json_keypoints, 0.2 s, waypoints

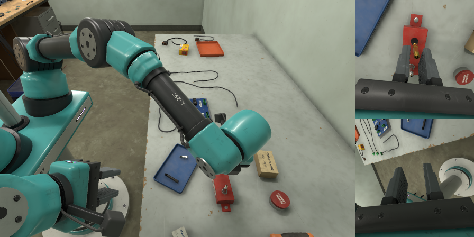R 476 -281 211, 34 63 -70, 2 -75 -66, 30. L 733 -132 87, -2 25 -97, 100 9 0, 18. Camera 623 -451 565, -6 71 -70, 100 10 2
{"right": {"points": [434.5, -356.5, 294.8, 475.3, -262.5, 227.6, 476.2, -299.5, 194.6]}, "left": {"points": [734.9, -162.4, 203.5, 751.4, -130.6, 87.4, 713.9, -134.1, 87.3]}}

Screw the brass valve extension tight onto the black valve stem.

{"right": {"points": [434.4, -356.5, 294.8, 475.2, -262.5, 227.6, 476.1, -299.5, 194.6]}, "left": {"points": [729.6, -162.0, 203.5, 741.5, -132.3, 87.4, 721.2, -131.5, 87.3]}}
